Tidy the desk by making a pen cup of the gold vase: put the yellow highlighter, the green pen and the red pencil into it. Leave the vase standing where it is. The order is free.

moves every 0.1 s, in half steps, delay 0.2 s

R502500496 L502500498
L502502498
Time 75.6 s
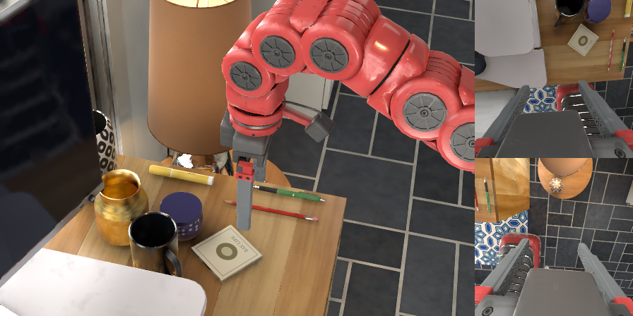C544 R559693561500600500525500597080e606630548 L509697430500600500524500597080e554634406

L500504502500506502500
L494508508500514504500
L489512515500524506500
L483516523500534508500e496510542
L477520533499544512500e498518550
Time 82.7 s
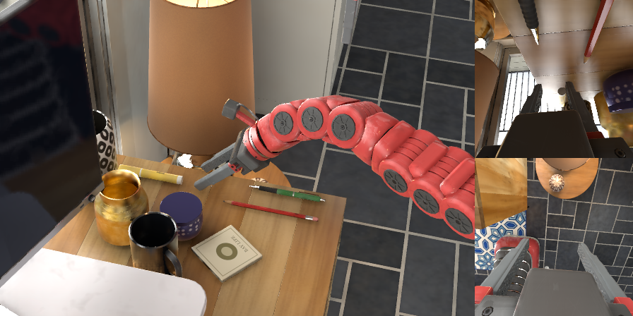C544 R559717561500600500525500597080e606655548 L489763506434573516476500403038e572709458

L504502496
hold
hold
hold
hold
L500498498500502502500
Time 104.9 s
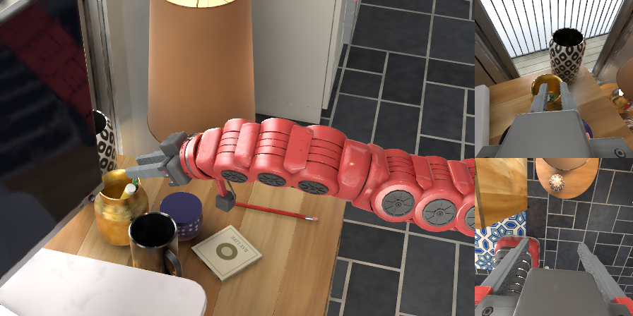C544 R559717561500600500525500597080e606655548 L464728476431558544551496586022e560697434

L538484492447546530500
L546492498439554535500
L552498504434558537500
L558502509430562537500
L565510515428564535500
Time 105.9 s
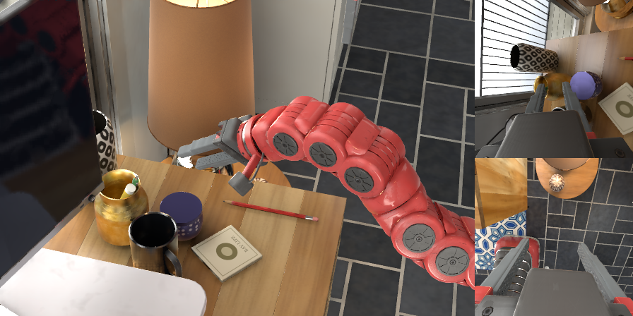C544 R559717561500600500525500597080e606655548 L488724478436565540570572495028e567707426

L595546518423566525500
L597548514423566523500e541508528
L601552511423566521500e543504526
L602554507425566521500e543504520
L600554502427564519500e543506520
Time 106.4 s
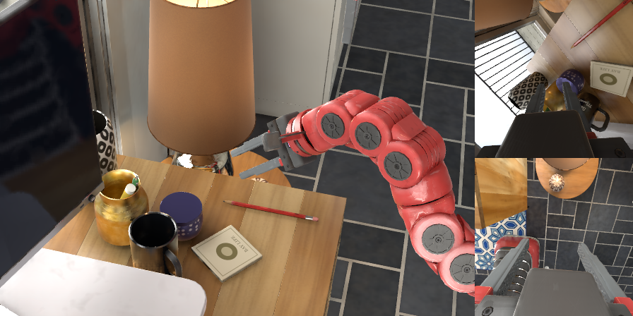C544 R559717561500600500525500597080e606655548 L509733483438573530533559426028e575712428

L590554496435558515500
L576546495444548511500
L556534495460534508500
L536526492472522503500
L518514495486512501500
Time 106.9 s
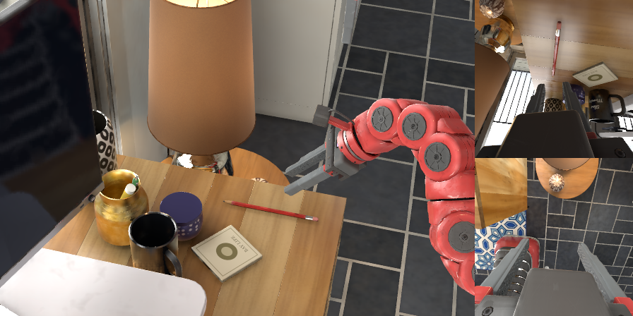C544 R559717561500600500525500597080e606655548 L529745485439577519486513402028e584714427

L508506498
hold
hold
hold
L496518498
L490536498
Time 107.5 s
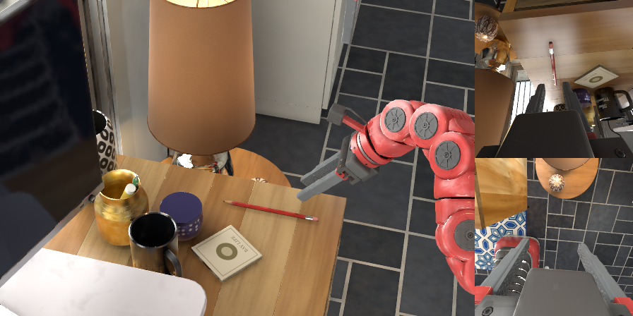C544 R559717561500600500525500597080e606655548 L534748484439578515476500403028e586715428

L484552499500500502500e515540523
L482560499e517546525
L484560501
L486552501
L490538500
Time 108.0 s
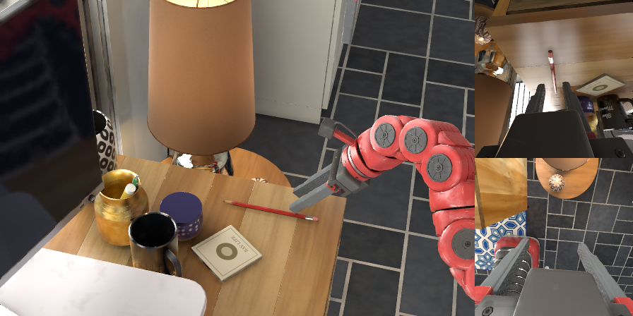C544 R559717561500600500525500597080e606655548 L531757485439578515476500403028e587721428

L494526500
hold
hold
hold
L502500496502500500472
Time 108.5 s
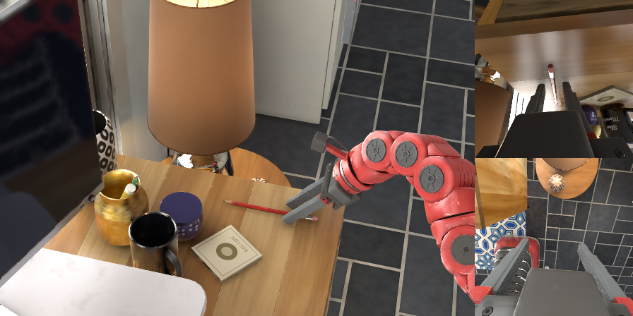C544 R559717561500600500525500597080e606655548 L529764485439578515476500403028e589725429

hold
hold
L500502498500500500500
hold
hold
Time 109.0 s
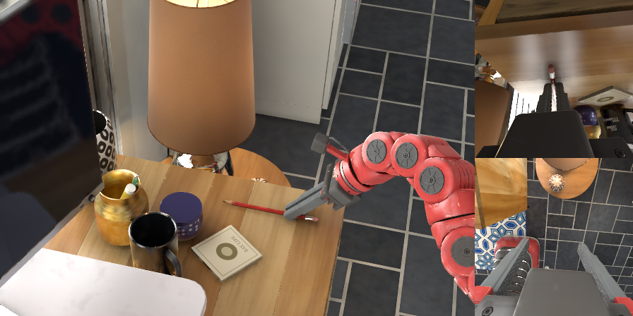C544 R559717561500600500525500597080e606655548 L529764485439578516476500403006e589726428

L500490498
L498476498502498500500
L492450500508494500500
L486428501514488497500
L470404501528476495500
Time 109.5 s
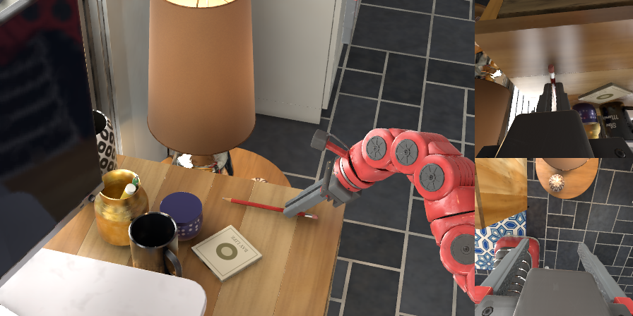C544 R559718561500600500525500597080e606655548 L529762485439578516476501403006e588725428

L456390504540466492500
L444388503552458490500
Re501500512 L438388497559452487500e463434518
L432392493565446485500e463434514
L429396487567442483500
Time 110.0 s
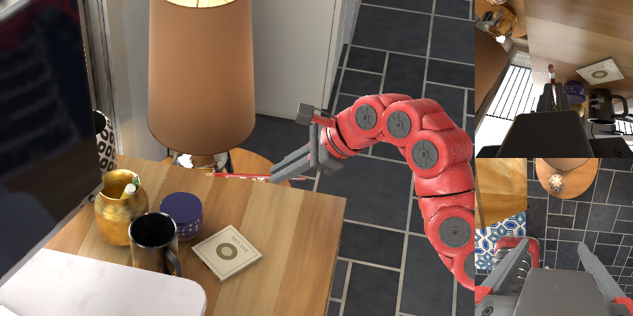C544 R559718561500600500525500597080e606655548 L520740486439576522500528404006e582715431

L425402481571440481500
L425410475571438479500
L425418471573438475500
L424424467575436473500
L424432465577436471500
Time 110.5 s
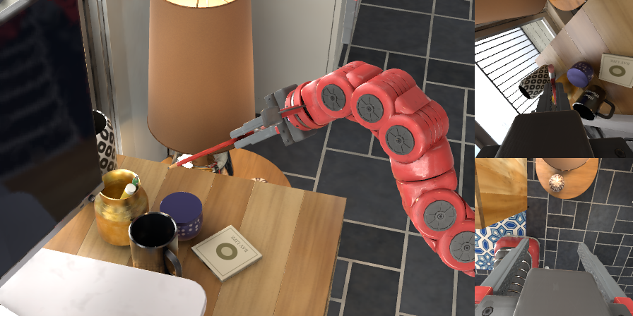C544 R559717561500600500525500597080e606655548 L503717483437571533545568442006e572701429

L424438463577436469500
L424448463575436469500e481452525
L424454467573438467500e487448533
L429466473569440467500e492448542
L433470477565444469500e494444548
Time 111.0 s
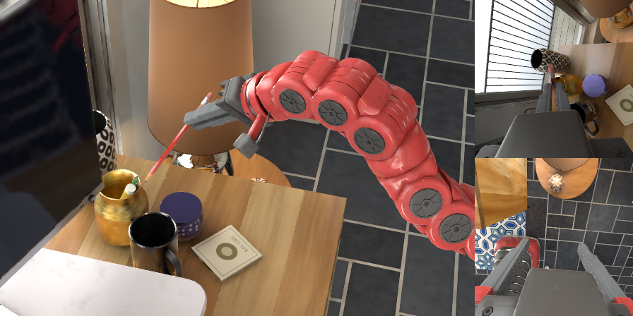C544 R559717561500600500525500597080e606655548 L485702476436564542574565515006e564691428

L437480485559448471500e492444554
L442486491555454474500e490444550
L448492496549458476500e490446542
Re501502512 L452494500543464478500e486448535
R502500496 L458498504537468480500e483456529
